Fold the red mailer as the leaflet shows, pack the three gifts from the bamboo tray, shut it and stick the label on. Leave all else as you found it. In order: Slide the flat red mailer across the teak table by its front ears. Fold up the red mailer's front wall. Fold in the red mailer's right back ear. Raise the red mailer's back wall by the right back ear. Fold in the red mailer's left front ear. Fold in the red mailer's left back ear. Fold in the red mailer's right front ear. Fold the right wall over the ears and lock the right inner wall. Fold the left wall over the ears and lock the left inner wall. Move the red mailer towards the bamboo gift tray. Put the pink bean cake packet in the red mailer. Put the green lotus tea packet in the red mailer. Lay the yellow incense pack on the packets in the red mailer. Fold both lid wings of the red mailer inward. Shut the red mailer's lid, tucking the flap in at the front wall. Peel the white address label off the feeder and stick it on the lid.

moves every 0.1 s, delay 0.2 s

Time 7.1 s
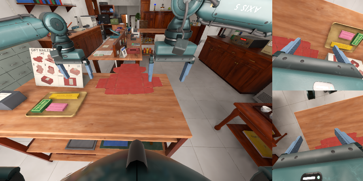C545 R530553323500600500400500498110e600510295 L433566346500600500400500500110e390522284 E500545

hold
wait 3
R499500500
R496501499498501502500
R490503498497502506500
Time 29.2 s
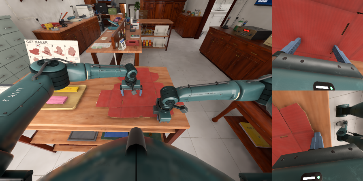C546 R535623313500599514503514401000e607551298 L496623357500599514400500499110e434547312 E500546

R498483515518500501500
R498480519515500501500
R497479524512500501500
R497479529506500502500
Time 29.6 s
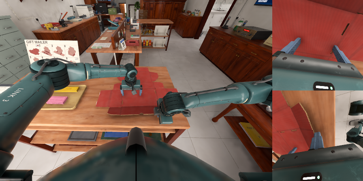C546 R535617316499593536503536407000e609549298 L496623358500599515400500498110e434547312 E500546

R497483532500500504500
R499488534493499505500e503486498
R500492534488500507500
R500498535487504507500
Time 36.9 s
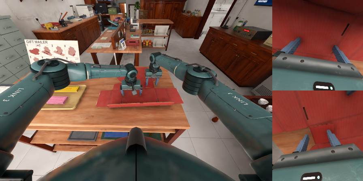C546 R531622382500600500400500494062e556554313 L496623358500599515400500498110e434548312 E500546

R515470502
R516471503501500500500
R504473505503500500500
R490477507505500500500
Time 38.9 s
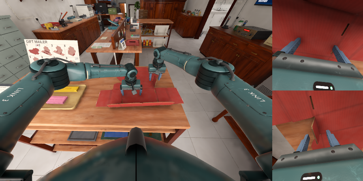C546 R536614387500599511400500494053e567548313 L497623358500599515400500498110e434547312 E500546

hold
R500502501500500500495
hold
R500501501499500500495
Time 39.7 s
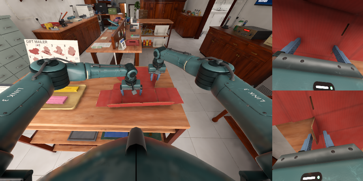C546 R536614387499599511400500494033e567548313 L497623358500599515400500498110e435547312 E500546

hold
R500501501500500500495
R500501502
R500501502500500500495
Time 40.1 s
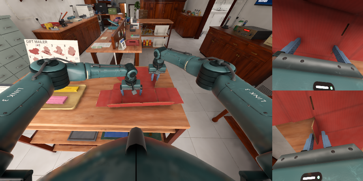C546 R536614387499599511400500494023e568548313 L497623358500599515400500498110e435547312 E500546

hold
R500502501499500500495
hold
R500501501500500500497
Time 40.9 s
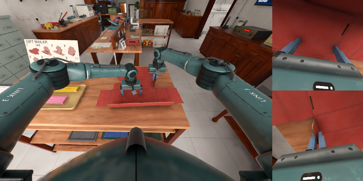C546 R536614387499599511400500494003e568548313 L496623358500599515400500498110e434547312 E500546

R501496493501500500500
R501490485503500500500
R500488478504500500505
R499489474503499501500
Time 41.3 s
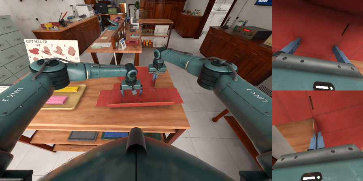C546 R536613385499599513400500494003e575547312 L497623357500599515400500499110e434547311 E500546

R498494472502498501500
R498499471503498501500
R498505471503499501500e524495491
R498510471502499501500
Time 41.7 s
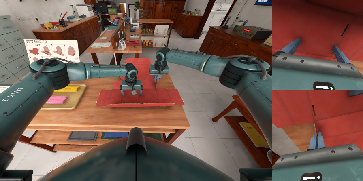C546 R537609376499598522400501495003e589544309 L497623357500599514400500500110e434547311 E500546

R498516473503498501505
R499520474503498500500
R499523479505498501500
R499525485507499501500
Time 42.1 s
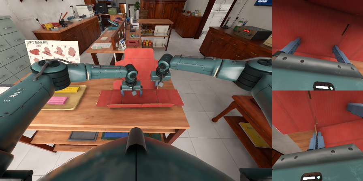C546 R538612366499595531400501495004e598544305 L497624357500599515400500500110e435548312 E500546

R499523490508499501500
R498521494506498500500
R498519497504498501500
R498517498502498501500
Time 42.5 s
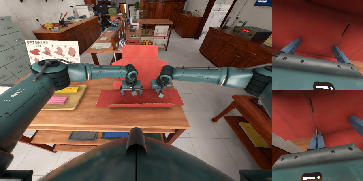C546 R538618361498590543400500495004e602548302 L497624357500599515400500500110e435548312 E500546

hold
R498509501499499500500
hold
hold
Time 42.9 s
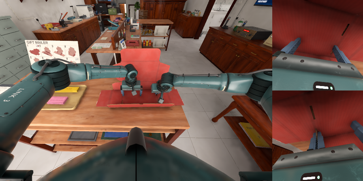C546 R538621360497588547400500494003e603549302 L497624357500599515400500500110e435548312 E500546

hold
R499509502499500500490 L498500500499499500460
R500511502499502500500e497502502 L497485500499499500460
Re497502502 L495470500501499499460
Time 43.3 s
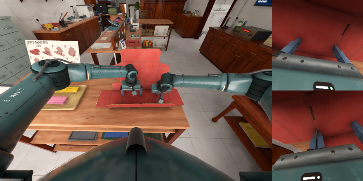C546 R538621360498588547400500495003e603549301 L496623357500599514400500500102e434548311 E500546

L492462498502499498460
R501511499 L479465492504499497460
L466470485507500495460e447479483
L459473480508501493460e438482475
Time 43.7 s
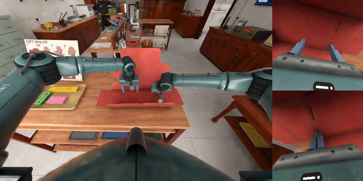C546 R537620360498588547400500496003e602548302 L492609355502598517400503499070e426540310 E500546

L460475477508501493460e441487470
L468481468506500495460e449492469
L477488457504500497460e460493471
L489497449501500499466
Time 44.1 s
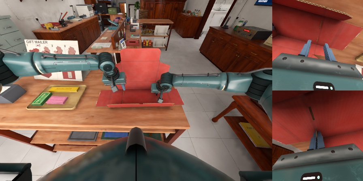C546 R538620360498588547400500496003e603548302 L475598342512595529401512500030e402534298 E500546

L497504447499500500500
L502513450500500501500
L502521457502500501500
L501532474507499501500
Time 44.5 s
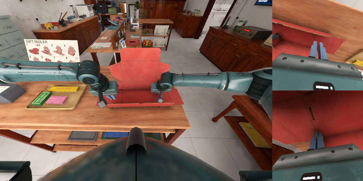C546 R538620360498588547400500496003e603548302 L474600321512594531401513501000e394534291 E500546

L499540491511499501500e505525506
Re498504501 L495541503514499501500e502527502
L489535511514499500500e495525495
L483520522510500499500e487513487
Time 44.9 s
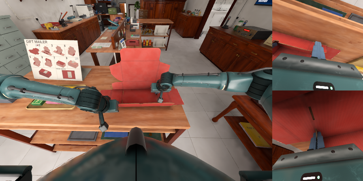C546 R538620360498588547400500496003e602548302 L473614316511589544401511501000e395544292 E500546

L481507532504501499500e485496486
L487499539497501498500
L496496540491501497500
L504496535485501497500
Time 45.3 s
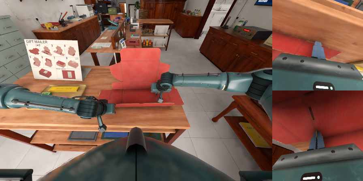C546 R538621360498588547400500496003e603549302 L467619328512586550401513502000e390545288 E500546

L509497529482502498500
L513498523481502499500
L515500519481501500500
L517501515480501501500
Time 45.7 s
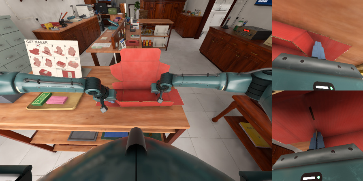C546 R538621360498588547400500497003e602549302 L469618340516595528401516501000e396540294 E500546

L519502511480502502500
L525503508482502502500
L531504505484501501500e541507521
L537505495485501501500e541506518
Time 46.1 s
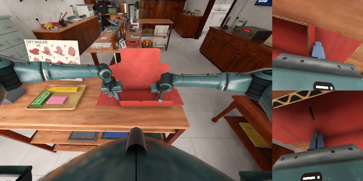C546 R538621360498588547400500497003e602549302 L477618345514599501401514499000e410541303 E500546

L538505486487501501500
L530505481490501501500
L520503481493500501500
L512502483
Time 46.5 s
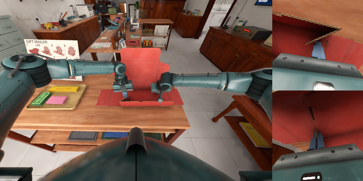C546 R538620360498588547400500497003e602548302 L492619340512597482401512497000e425543309 E500546

L507501486
hold
L500501499
L496501509
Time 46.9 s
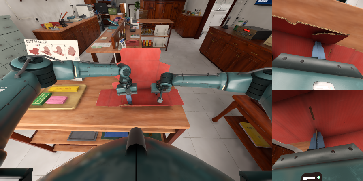C546 R538620360498588547400500497003e602548302 L495619335512597480401512497000e426544310 E500546

L490500518502500499500
L478499526507499499500
L465497527512499499500
L457497520515499498500e460489485
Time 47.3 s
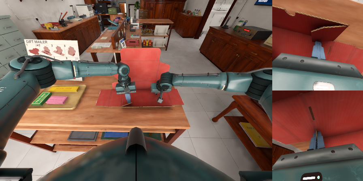C546 R538620360498588547400500497003e602548302 L491619341513598484401513497000e423544309 E500546

L455497511515499497500e454489479
L457500512511499494500e457497477
L462503517506499491500e466506479
L476503515502500493500
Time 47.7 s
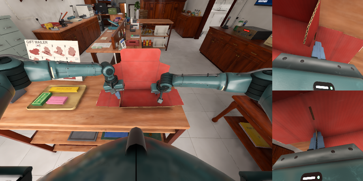C546 R538620360498588547400500497003e602549302 L473618347518598504402518499000e406541301 E500546

hold
hold
hold
hold
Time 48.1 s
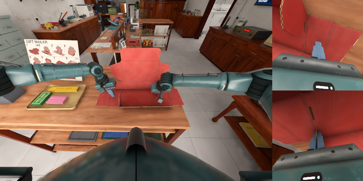C546 R538620360498588547400500497003e602549302 L467618351524597506403524499000e401542298 E500546

hold
L501502501
L501502502
hold
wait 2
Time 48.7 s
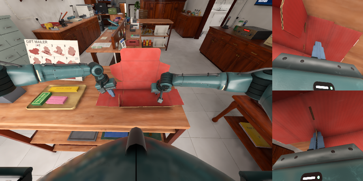C546 R538620360498588547400500497003e602549302 L467618351524597506403524499000e401543298 E500546

R501512500498500500500 L491500511497495494500
R500512501 L482499522494491488500
L476499529492488485500
L478499530492489485500
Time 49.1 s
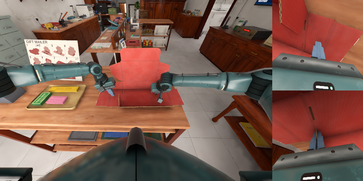C546 R538620361498588547400500497003e602549302 L463618355531595504405532492000e400545297 E500546

L484499534493490486500
L491499537494491486500
L502500536496494489500
L510501534497497492500
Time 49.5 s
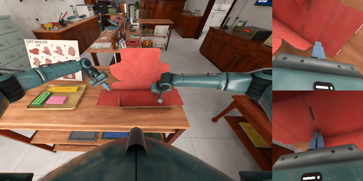C546 R538620360498588547400500497003e602549302 L456617368550586500416549475000e404552299 E500546

L516501528499499494500
L521502511502500495500
L522503493504502497500e487500494
L513505478507504503500e465491485
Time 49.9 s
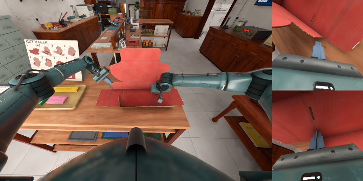C546 R537620360498588547400500497003e602549302 L463617377560580500423558473000e418557306 E500546

L505507469509505509500
R500512501 L504507469511505512500
L509507473512504513500
L515504478511505514500
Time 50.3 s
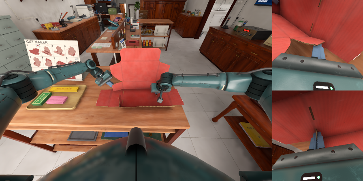C546 R538620361498588547400500497003e602549302 L467619366549587509415550486000e404552299 E500546

L519503481509506515500
L524501486508506516500
L528501490507505516500
L534501497509502513500e531483518
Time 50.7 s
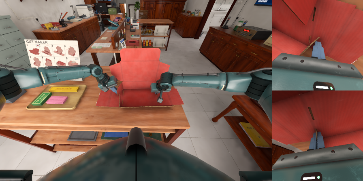C546 R537620361498588547400500497003e602549302 L475620358530593519405531499000e404545300 E500546

L540502504512500509500e537487519
L541502514513499508500
L531501522511497509500
L521500523508497507500
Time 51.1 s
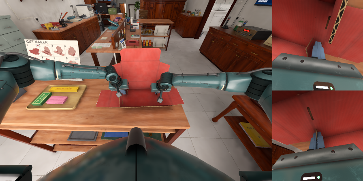C546 R537620361498588547400500497003e602549302 L488620360518593532402518502000e418539307 E500546

R500512499498500500500 L512501519504499504500
L505501512
hold
L498501496
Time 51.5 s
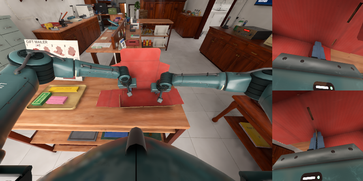C546 R537620361498588547400500497003e602549302 L494620367510591539401511501000e428540310 E500546

L494500489499500498500
L490492486497501496500
L487482486495501495500
L487475487496501498500e478482491
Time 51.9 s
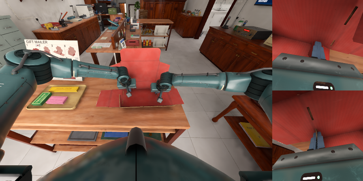C546 R537620361498588547400500497003e602549302 L492618363513592538401513501000e423539309 E500546

L487471487499500502500e485476492
L487468487501499506500
L487468488502498507500
L491478492501499506500
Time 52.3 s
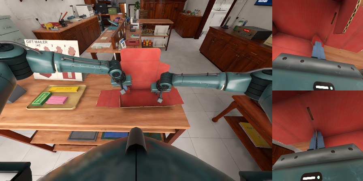C546 R538620361499588547400500497003e602549302 L486605356510592537401511501000e416530305 E500546

hold
hold
L500501502500500500500
hold
